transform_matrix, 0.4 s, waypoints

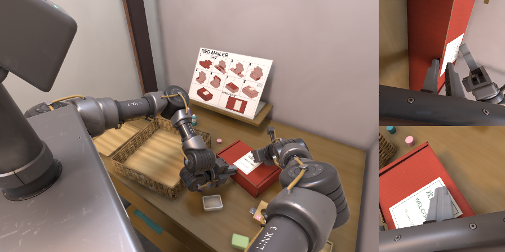R 694 99 89, 21 64 -74, 95 -31 0, 0. L 562 99 81, 91 -7 -40, 40 -4 91, 13. Base. Camera 132 -267 751, 42 66 -62, 82 -57 -5
right matrix: 0.230 0.951 0.208 0.694 0.701 -0.310 0.642 0.099 0.675 -0.002 -0.738 0.089; gripper: 0.000
left matrix: 0.080 0.402 0.912 0.562 0.997 -0.037 -0.071 0.099 0.005 0.915 -0.404 0.081; gripper: 0.013
base: 0.000 0.000 0.000

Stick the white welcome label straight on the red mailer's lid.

right matrix: 0.233 0.951 0.205 0.666 0.706 -0.310 0.636 0.098 0.668 -0.004 -0.744 0.084
left matrix: 0.081 0.410 0.908 0.563 0.997 -0.040 -0.071 0.101 0.007 0.911 -0.412 0.080
base: 0.000 0.000 0.001
